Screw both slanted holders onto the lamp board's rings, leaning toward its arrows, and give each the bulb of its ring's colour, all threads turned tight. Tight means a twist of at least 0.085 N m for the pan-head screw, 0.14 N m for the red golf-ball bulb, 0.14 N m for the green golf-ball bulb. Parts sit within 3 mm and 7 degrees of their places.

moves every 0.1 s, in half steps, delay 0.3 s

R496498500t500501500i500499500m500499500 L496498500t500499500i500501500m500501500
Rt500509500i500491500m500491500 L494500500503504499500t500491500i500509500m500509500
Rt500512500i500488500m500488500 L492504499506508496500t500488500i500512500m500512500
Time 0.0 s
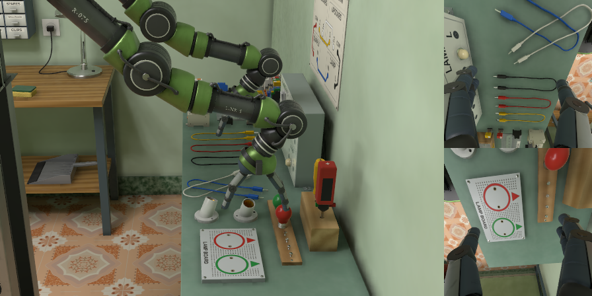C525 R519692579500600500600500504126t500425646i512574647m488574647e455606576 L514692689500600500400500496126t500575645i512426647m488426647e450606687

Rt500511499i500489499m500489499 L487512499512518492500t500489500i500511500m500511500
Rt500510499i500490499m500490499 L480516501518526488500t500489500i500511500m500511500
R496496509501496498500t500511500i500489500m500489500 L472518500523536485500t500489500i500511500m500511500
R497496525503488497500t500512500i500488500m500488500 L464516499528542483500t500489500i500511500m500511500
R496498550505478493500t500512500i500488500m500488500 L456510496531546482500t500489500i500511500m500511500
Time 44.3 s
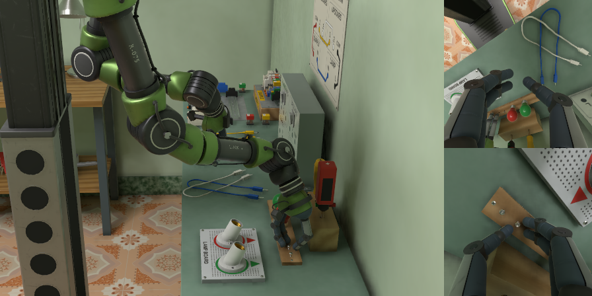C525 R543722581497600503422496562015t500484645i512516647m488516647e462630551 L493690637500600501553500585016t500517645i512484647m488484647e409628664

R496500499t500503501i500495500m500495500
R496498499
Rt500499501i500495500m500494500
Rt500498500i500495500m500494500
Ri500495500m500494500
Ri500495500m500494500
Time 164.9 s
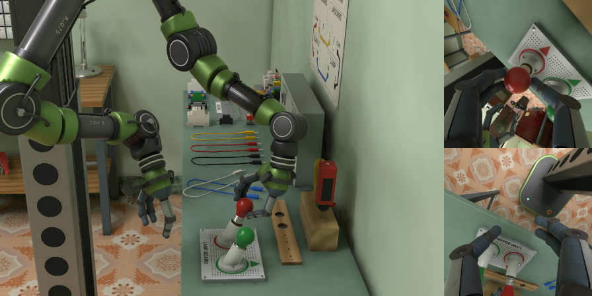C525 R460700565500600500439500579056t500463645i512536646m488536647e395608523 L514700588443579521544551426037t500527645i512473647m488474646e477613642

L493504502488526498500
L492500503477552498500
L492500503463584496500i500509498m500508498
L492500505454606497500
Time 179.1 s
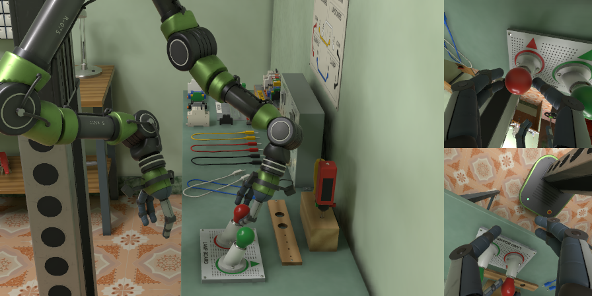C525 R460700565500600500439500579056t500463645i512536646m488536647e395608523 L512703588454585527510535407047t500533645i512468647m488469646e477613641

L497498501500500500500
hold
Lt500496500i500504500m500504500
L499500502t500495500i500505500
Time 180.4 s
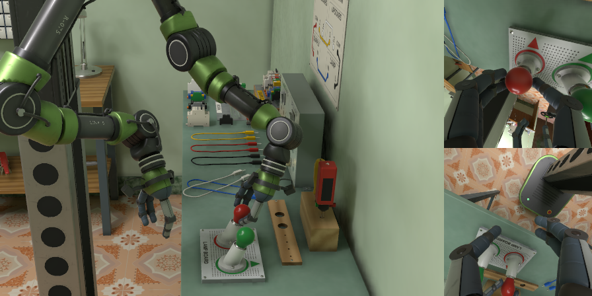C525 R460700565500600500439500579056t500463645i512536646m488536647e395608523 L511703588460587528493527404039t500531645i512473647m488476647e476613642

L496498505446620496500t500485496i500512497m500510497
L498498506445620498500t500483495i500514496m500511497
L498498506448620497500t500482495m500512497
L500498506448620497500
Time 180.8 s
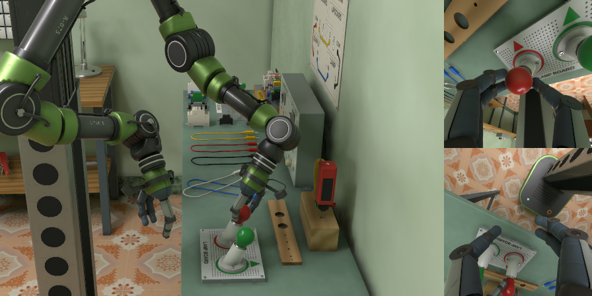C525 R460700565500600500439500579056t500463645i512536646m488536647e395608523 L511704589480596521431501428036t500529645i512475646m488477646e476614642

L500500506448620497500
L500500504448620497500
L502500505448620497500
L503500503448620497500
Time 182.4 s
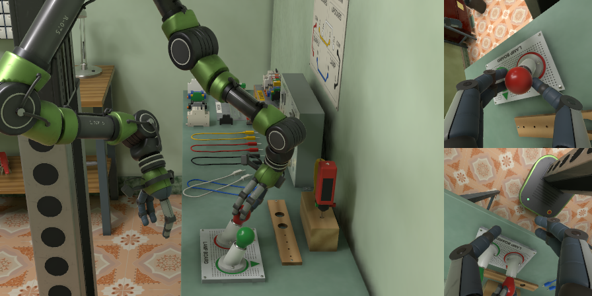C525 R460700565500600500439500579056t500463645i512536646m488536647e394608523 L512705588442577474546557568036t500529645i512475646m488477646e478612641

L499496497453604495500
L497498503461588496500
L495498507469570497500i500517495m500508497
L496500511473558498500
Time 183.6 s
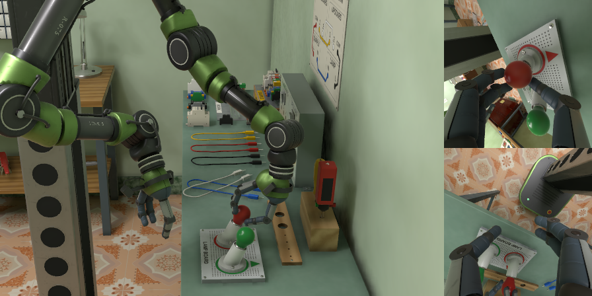C525 R460700564500600500439500579056t500463645i512536646m488536647e395608523 L511704586436576510567561458030t500525644i512471647m488485644e478612640

Lt500501500i500499500m500499500
Lt500502500i500498500m500498500
Lt500503500i500497500m500496500
Lt500504500i500496500m500496500
Lt500507501m500488501
Lt500508501i500498499m500487501
Lt500505501m500487501
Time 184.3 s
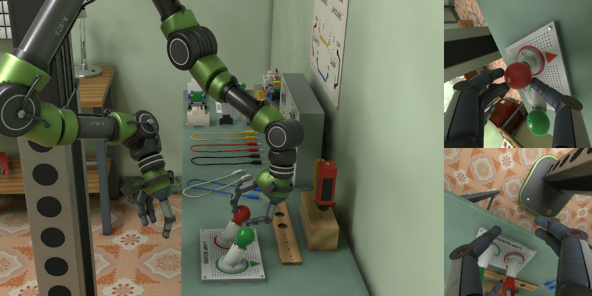C525 R460700565500600500439500579056t500463645i512536646m488536647e395608523 L512704587436576510566561457038t500529644i512469647m488479645e478612641

Lt500500501m500495501
Lm500500501
Lm500502500
Lm500502500
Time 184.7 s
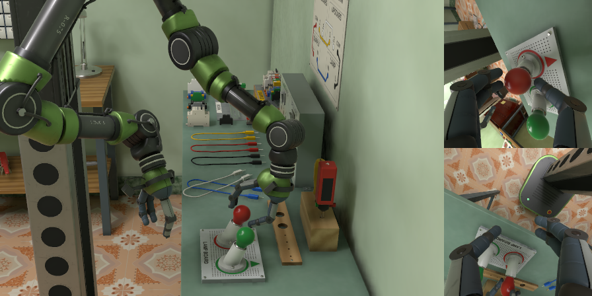C525 R460700565500600500438500579056t500463645i512536646m488536647e395608523 L512704588436576510566562457054t500536645i512466647m488465646e478612641

hold
hold
hold
L507474503t500504500i500496500m500496500
L518452503499500497500t500510500i500491500m500491500
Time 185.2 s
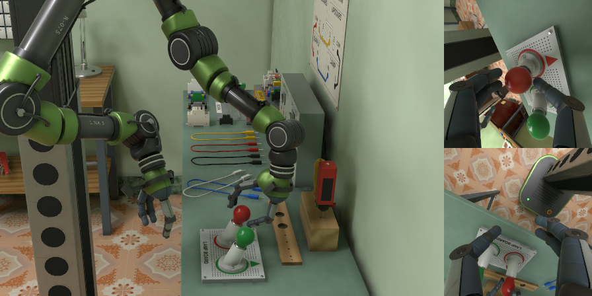C525 R460700565500600500439500579056t500463645i512536646m488536647e395608523 L512704588436576510566562457051t500534646i512466646m488466647e478612641

L518444503497502486500t500509500m500491500
L507452505493502474500
L492456503490504464500
L481458504490504460500
L473456503488504459500
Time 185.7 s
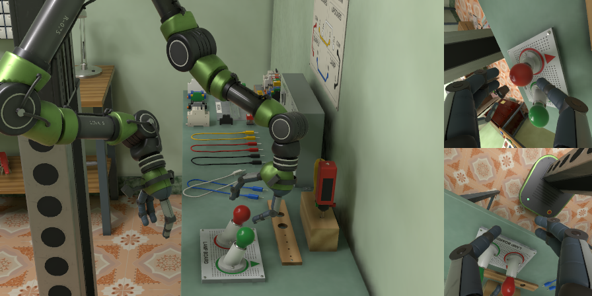C525 R460700565500600500439500579056t500463645i512536646m488536647e395608523 L515697588439579510569558456067t500543646i512459646m488459647e473617645

L467456502488502459500
L463458501488502459500
L461460500489504457500
L463462501489504457500
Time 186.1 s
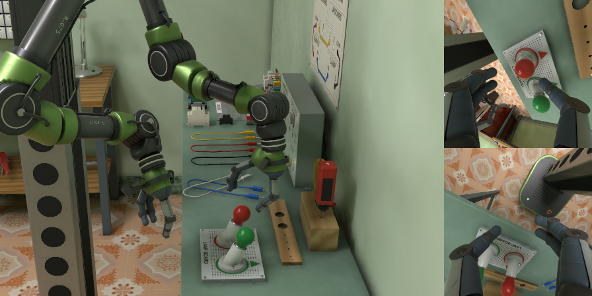C525 R460700565500600500439500579056t500463645i512536646m488536647e394608523 L513690588460592505579537452069t500544646i512458646m488457647e458627655

L463462501489504457500
L465464502488504459500
L465466502487504461500
L469470503488502465500
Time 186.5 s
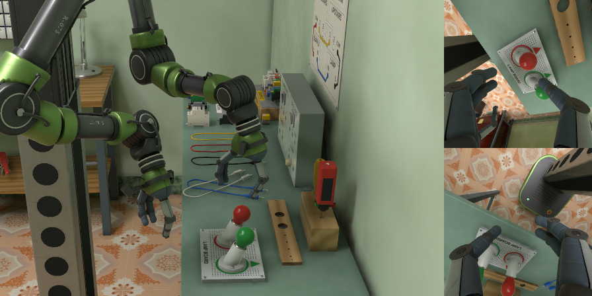C525 R460700565500600500439500579056t500463645i512536646m488536647e394608523 L507683588485599499585512448069t500544646i512458646m488457647e444631666

L475474503490502470500
L484484502495502481500
hold
hold
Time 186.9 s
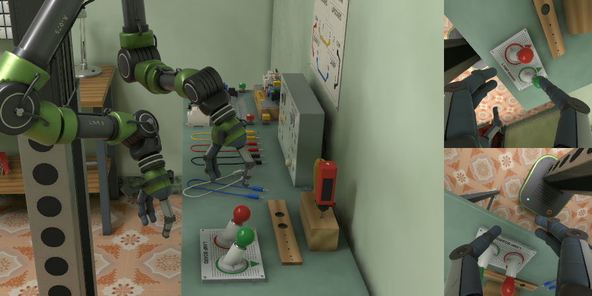C525 R460700565500600500439500579056t500463645i512536646m488536647e394608523 L502678588508599492584489447069t500544646i512458646m488457647e436633675

hold
hold
hold
hold
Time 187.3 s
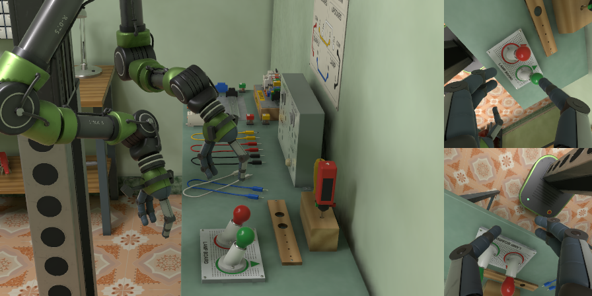C525 R460700565500600500439500579056t500463645i512536646m488536647e394608523 L501676588515598491583483446069t500544646i512458646m488457647e435633677

L501500503
hold
hold
L499500502
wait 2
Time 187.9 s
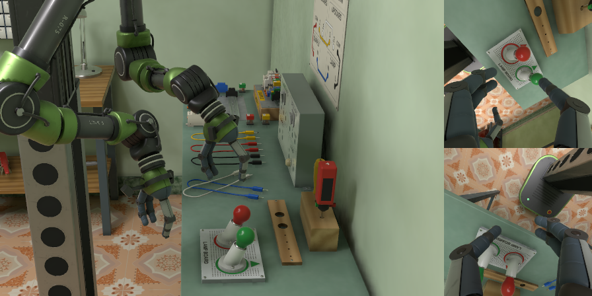C525 R460700565500600500439500579056t500463645i512536646m488536647e394608523 L501676588514599491583483446069t500544646i512458646m488457647e435633677

hold
hold
hold
hold
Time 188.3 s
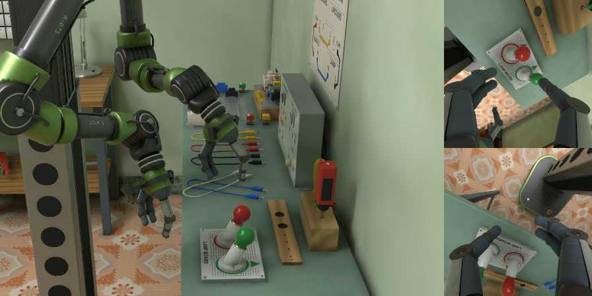C525 R460700565500600500439500579056t500463645i512536646m488536647e394608523 L501676588514599491583483446069t500544646i512458646m488457647e435633677

hold
hold
hold
hold
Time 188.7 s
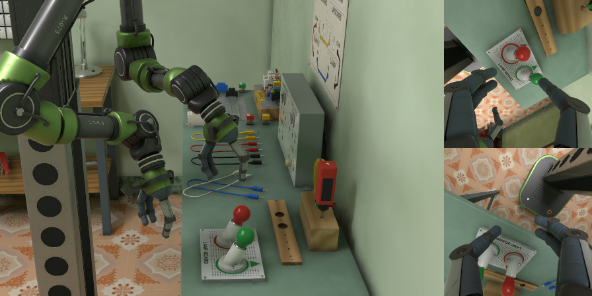C525 R460700565500600500439500579056t500463645i512536646m488536647e394608523 L501676588514599491583483446069t500544646i512458646m488457647e435633677

done
